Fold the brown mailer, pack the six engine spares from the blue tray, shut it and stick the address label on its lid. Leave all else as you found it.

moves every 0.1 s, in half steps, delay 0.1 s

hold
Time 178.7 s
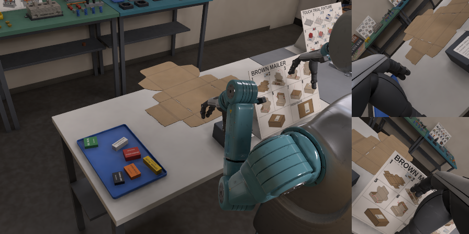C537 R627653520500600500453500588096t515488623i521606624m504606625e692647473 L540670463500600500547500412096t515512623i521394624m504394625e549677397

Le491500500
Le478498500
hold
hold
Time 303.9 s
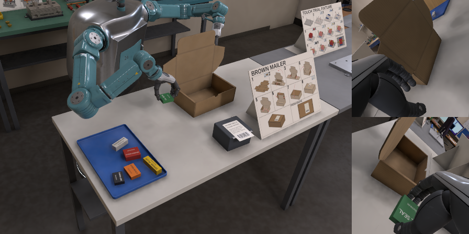C537 R502697547500600500588500547046t515517624i521578625m504579625e427684504 L558691654498598483509517598036t515479625i521428626m504428625e517670733

R588500560499492498500
R590500559499494498500
R590500559502494499500
R591500561502492499500
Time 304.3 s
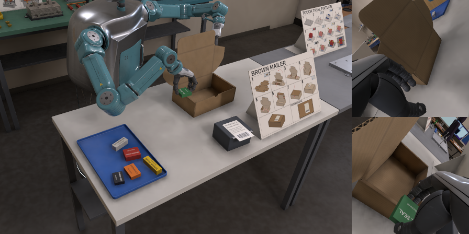C537 R521697560499600500586501552046t515517624i521578625m504579625e450685514 L558691654498598483509517598036t515479625i521428626m504428625e517670733

R592500558501492497500
R592500558501494497500
R590502559501494497500
R590502559501494497500
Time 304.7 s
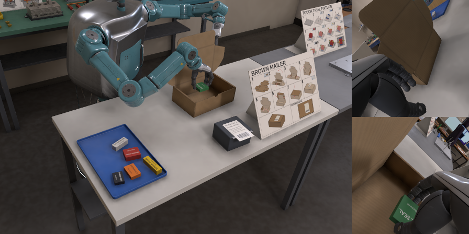C537 R541697573499600500583501556046t515517624i521578625m504579625e467682527 L558691654498598483509517598036t515479625i521428626m504428625e517670733

R592502558501494497500e563462567
R585500552501494497500e556458566
R553500532501496497500
hold
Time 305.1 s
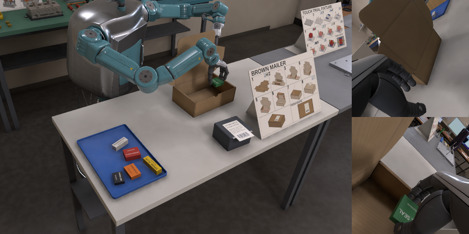C537 R557697584499600500580501560046t515517624i521578625m504579625e479674540 L558691654498598483509517598036t515479625i521428626m504428625e517670733

R503502496
hold
R502506499
R500536500
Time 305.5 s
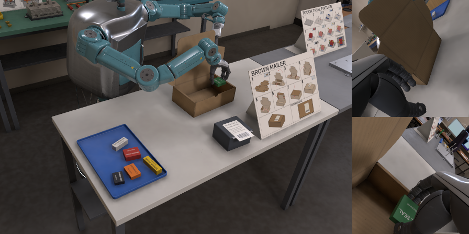C537 R558697583500600500580500560046t515517624i521578625m504579625e479674540 L558691654498598483509518598036t515479625i521428626m504428625e517670733

R500570500
R500588500
R502588499
R500572500
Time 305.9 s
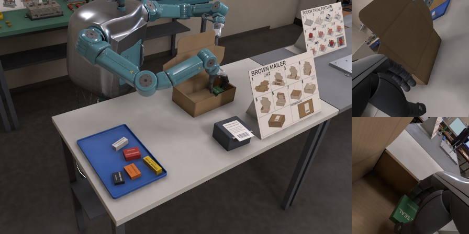C537 R558714583500600500580500560046t515517624i521578625m504579625e476683541 L558691654498598483509517598036t515479625i521428626m504428625e517670733

R500554500
R500540500
R500530500t500514498i499490499m500495500
R500516500t500505500i500497500m500498500
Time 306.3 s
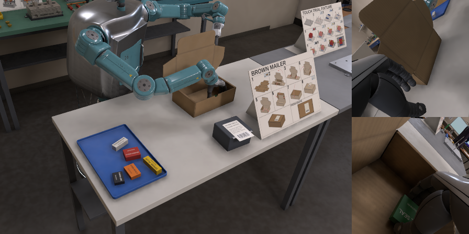C537 R558723583500600500580500560046t515517624i521578625m504579625e474687542 L558691654498598483509517598036t515479625i521428626m504428625e517670733

Rt500499500i500501500m500501500
Rt500499500i500501500
Rt500498500i500501500m500502500
Rt500497500i500502500m500502500
Rt501492500i500505500m500505500
Rt501489500i500508500m500508500
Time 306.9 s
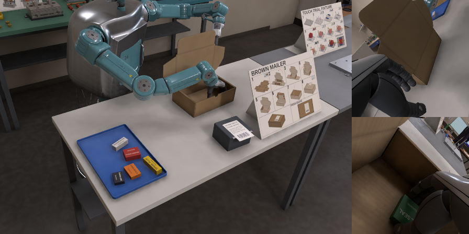C537 R558724583500600500580499560052t514515624i521582626m504582625e474688542 L558691654498598483509518598036t515479625i521428626m504428625e517670733

Rt501488500i500505500m500508500
Rt500491500m500507500
Rt500494500i500499500
Rt500499500m501500500
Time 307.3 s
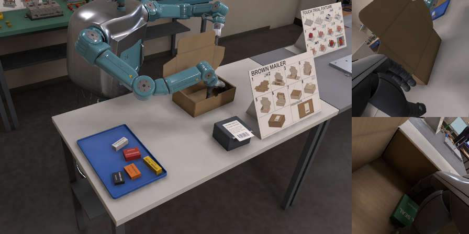C537 R558724583501600500580499560070t515503624i521588626m504590625e474688542 L558691654498598483509518598036t515479625i521428626m504428625e517670733

Rt500507500i500497500m500498500
Rt500516500i500493500m500495500
Rt501522499i500489500m500493500
R500498500i500490500m500493500
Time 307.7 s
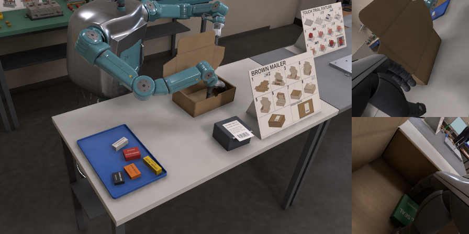C537 R558724583500600500580499560060t515510624i521583626m504587625e474688542 L558691654498598483509518598036t515479625i521428626m504428625e517670733

R500466500t500507500i500497500m500496500
R500428500t500505499i500494499m500494500
R500408500t500498500i500498499m500498500
R497410499t500498500i499500500
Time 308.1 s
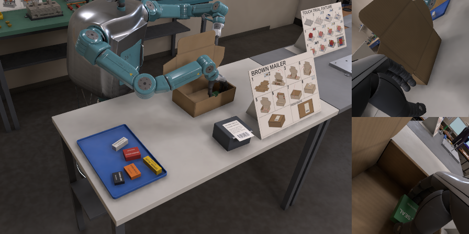C537 R558711583501600500580499560049t515516624i521579625m504581625e476683541 L558691654498598483509518598036t515479625i521428626m504428625e517670733

R490420489t500501500i500501500m500501500
R480434476i500501501m500502500e498468472
R461458455500504500500t500501500i500502500m500503500
R444480434500506500500t500499500i500502500m500503500
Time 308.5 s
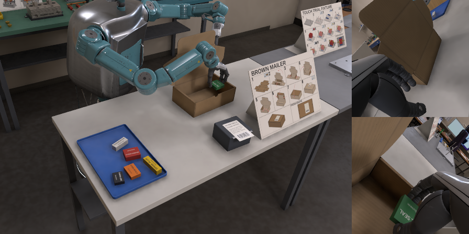C537 R553697578501600500581499559052t515516624i521582626m504583625e475677535 L558691654498598482509518598036t515479625i521428626m504428625e517670733

R433494419501506502500t500498500i500503500m500503500
R426498416501506502500t500493500i500506500m500506500
R426502416499508503500t500488500i500509500m500509500
R426502416499508503500i500506500m500506500
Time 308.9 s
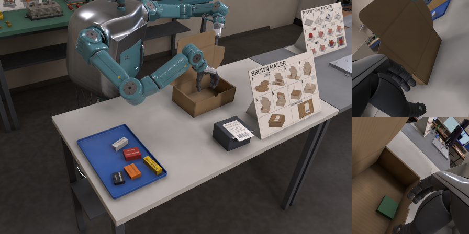C537 R538696561501600500584499554065t515509624i521588626m504589625e461681520 L558691654498598482509518598036t515479625i521428626m504428625e517670733

R426502416501506502500m500502500
R426502416501506502500t500497500
R426502416501506502500
R426500416500506500500
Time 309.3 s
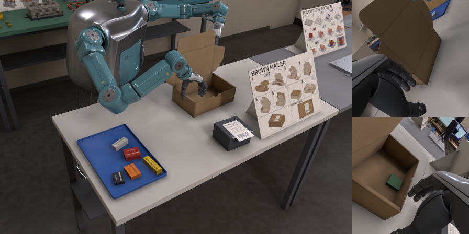C537 R522696542501600500587499550074t515502624i521591626m504592625e443683509 L558691654498598482509518598036t515479625i521428626m504428625e517670733

R426500416500506500500
R426500416499508503500
R426502416499508503500
R428502415501506502500e405468477
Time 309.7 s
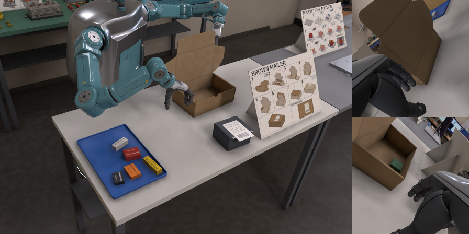C537 R508696527501600500589500546074t515502624i521591626m504592625e427681503 L558691654498598482509518598036t515479625i521428626m504428625e517670733

R426500416501506502500
R426498416500506500500
R426500416498506501500
R426502416499508503500
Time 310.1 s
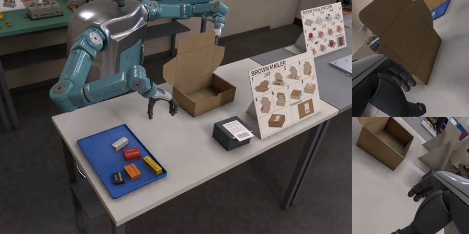C537 R490696506501600500591500541074t515502624i521591626m504592625e402671499 L558691654498598482509518598036t515479625i521428626m504428625e517670733

R429504416501508502500
R431508420500506500500
R437522428
R446536437500502500500
